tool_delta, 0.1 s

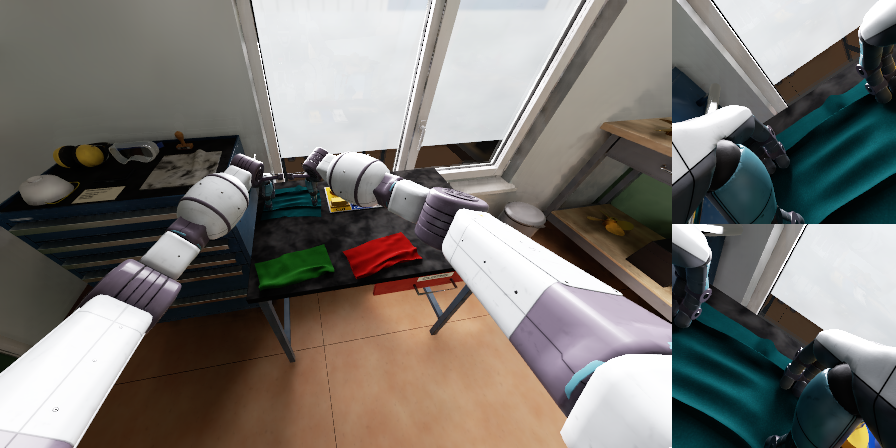R -99 608 779, 0 100 0, -17 0 99, 62, tips 21 17 152, 30 100 153, 7 100 153. L -282 607 749, 0 100 0, 16 0 -99, 60, tips 21 -16 153, 30 -94 154, 6 -98 154. Base. Head -10 45. Camera 1427, 0 71 71, 100 0 0

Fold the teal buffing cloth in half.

R500501503500500500471t501526498i500486500m499493500 L499499504499500500484t501482499i500506499m500503500 B500500500 E501500
